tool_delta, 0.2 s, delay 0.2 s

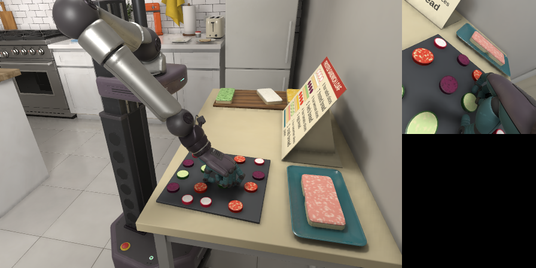R 45 517 631, 0 100 0, 96 0 -28, 30, tips 16 16 107, 16 78 108, 6 44 74, -10 40 66, -21 39 60. Base. Camera 522, -2 47 88, 100 4 0

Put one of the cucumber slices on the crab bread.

R500500501501500500494t501505499i501495500m500500499r500500499l500500500 B500500500
